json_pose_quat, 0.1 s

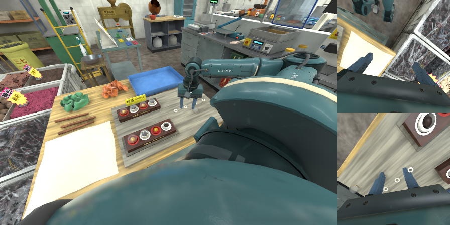R 302 -436 97, -1 1 -100, 77 64 0, 49. L 336 246 245, 0 0 -100, 0 100 0, 110. Base. Head -47 47. Camera 83 -58 505, 46 -50 -73, -73 -68 0
{"right": {"position": [0.302, -0.436, 0.097], "rotation": [0.004, -0.427, -0.904, -0.001], "gripper": 0.049}, "left": {"position": [0.336, 0.246, 0.245], "rotation": [0.000, 0.000, -1.000, 0.000], "gripper": 0.110}, "base": [0.000, 0.000, 0.000], "head": [-0.822, 0.821]}

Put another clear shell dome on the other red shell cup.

{"right": {"position": [0.291, -0.484, 0.083], "rotation": [0.003, -0.426, -0.904, 0.002]}, "left": {"position": [0.337, 0.246, 0.245]}}
